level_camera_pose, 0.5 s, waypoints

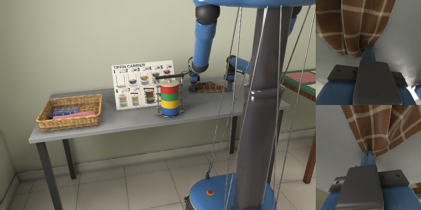R 508 701 1764, 0 100 1, 4 -1 100, 2. L 237 701 1770, 0 100 1, -3 1 -100, 0. Base. Camera 715, -2 42 91, 100 4 0
R627675691500600501504499600002 L559675692500600501497501400000 B500500500

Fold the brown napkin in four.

R627673691500600501504499600000 L559673692500600501497501400000
